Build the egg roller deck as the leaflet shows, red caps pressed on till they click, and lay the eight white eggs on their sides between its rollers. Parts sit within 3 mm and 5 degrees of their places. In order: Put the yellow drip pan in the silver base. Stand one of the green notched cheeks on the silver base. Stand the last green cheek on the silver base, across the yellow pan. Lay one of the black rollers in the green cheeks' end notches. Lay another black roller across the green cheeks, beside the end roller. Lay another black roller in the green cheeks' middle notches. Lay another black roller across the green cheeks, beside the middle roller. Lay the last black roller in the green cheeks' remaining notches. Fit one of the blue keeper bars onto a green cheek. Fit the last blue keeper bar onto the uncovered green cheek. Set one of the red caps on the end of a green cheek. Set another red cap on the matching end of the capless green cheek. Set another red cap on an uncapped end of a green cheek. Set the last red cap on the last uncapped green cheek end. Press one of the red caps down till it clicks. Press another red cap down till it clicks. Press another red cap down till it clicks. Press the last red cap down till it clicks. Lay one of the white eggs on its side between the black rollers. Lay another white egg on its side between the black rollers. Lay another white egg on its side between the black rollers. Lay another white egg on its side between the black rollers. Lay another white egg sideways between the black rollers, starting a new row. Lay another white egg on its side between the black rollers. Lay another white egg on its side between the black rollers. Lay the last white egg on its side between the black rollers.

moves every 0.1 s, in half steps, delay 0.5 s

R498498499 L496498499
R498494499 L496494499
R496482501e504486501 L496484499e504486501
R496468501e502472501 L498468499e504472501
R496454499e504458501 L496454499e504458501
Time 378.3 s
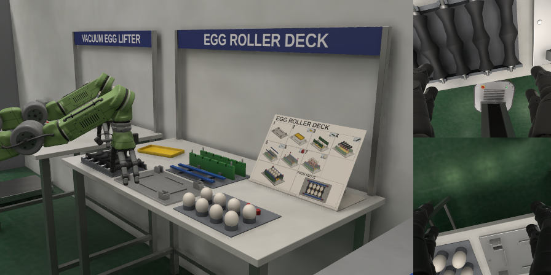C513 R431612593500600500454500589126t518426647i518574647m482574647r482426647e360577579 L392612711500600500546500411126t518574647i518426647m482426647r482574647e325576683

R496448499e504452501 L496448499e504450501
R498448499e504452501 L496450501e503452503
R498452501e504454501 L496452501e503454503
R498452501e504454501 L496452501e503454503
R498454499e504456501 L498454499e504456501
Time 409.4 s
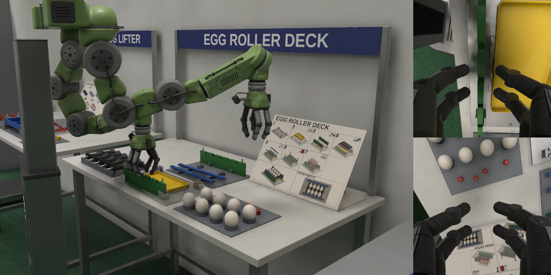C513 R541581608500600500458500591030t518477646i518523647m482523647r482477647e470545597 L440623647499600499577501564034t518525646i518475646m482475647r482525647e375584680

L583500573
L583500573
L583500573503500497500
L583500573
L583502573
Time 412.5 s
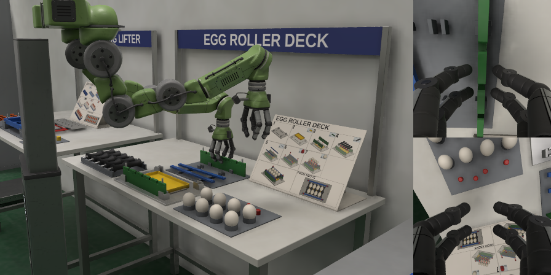C513 R541581608500600500458500591030t518477646i518523647m482523647r482477647e470545597 L518633712499600500576501564023t518519647i518480647m482482647r482520647e444561695

Lt500499499i500506499m500502499r500495499
Li500502499r500494500
Lt500492496i500510495m500512495r500491496
L496484501t500481492i500524488m500525488r500478489
L496462501t500473486i500536477m500537477r500466478
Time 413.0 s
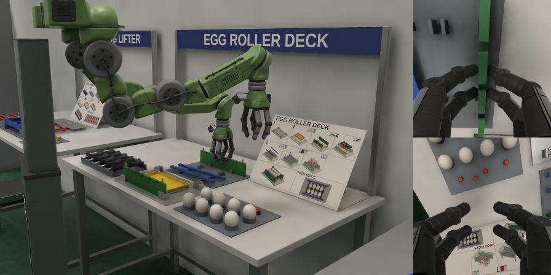C513 R541581608500600500458500591030t518477646i518523647m482523647r482477647e470545597 L518632712499600500576501564008t518512647i518488647m482488648r482513647e444561695

L495442496t500473485i500538475m500539474r500464476
L488434490
L467444476m500538475
L442462455
L422482437
L414492428
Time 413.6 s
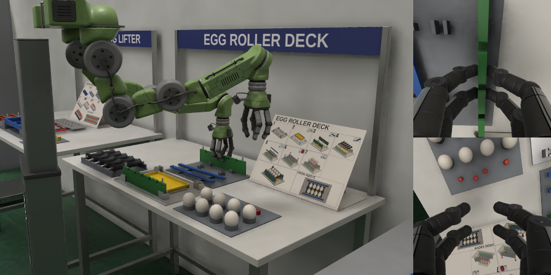C513 R541581608500600500458500591030t518477646i518523647m482523647r482477647e470545597 L518628713499600500576500564003t519509646i518490647m482490647r482510646e443560694

L411498425
L412500428
L414500428
L412500428
L414502428
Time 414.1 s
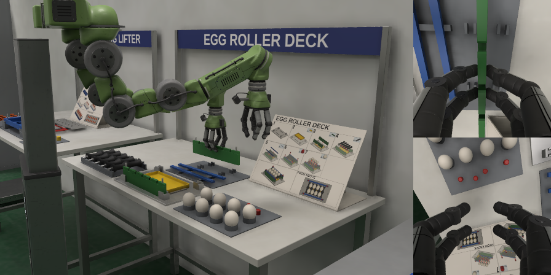C513 R541581608500600500458500591030t518477646i518523647m482523647r482477647e470545597 L506618702500600500576499565003t519509646i518490647m482491647r482510646e428568687

L418506431
L431512441
L451520459
L473518478
L488510492
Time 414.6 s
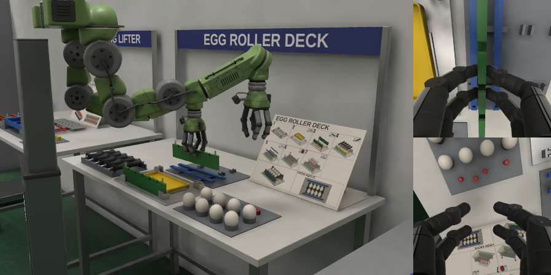C513 R541581608500600500458500591030t518477646i518523647m482523647r482477647e470545597 L484618683501600501576499565003t519509646i518490647m482491647r482510646e407576679

hold
hold
hold
L496500501497504497500
L496502499495506496500
